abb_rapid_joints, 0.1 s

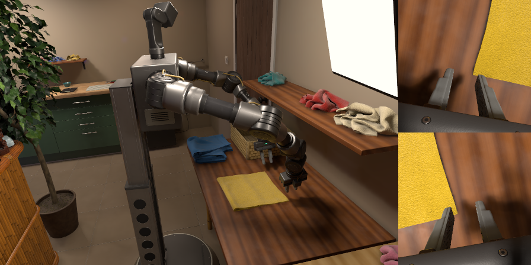R joints 76 21 -127 63 -25 14 -135, 615 -191 69, 13 36 -93, 98 10 17, 33. L joints 75 10 -124 65 -33 4 -114, 586 75 68, 11 -30 -95, -99 -10 -8, 33. Torso joints 911. Base. Camera 150 -1174 822, 5 92 -40, 100 -8 -6
T_ROB_R: MoveAbsJ [76.0,21.2,-127.3,62.5,-25.1,13.7,-135.5], vmax, fine, tool0;
T_ROB_R: g_MoveTo 32.8;
T_ROB_L: MoveAbsJ [75.3,9.7,-123.8,65.1,-32.8,3.6,-113.9], vmax, fine, tool0;
T_ROB_L: g_MoveTo 32.8;
Set_torso [911.2];
Set_base [0.0,0.0,0.0];

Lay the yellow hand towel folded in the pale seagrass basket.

T_ROB_R: MoveAbsJ [75.9,21.3,-127.2,62.6,-25.1,13.4,-135.0], vmax, fine, tool0;
T_ROB_L: MoveAbsJ [75.3,9.8,-123.6,65.5,-33.0,3.2,-113.4], vmax, fine, tool0;
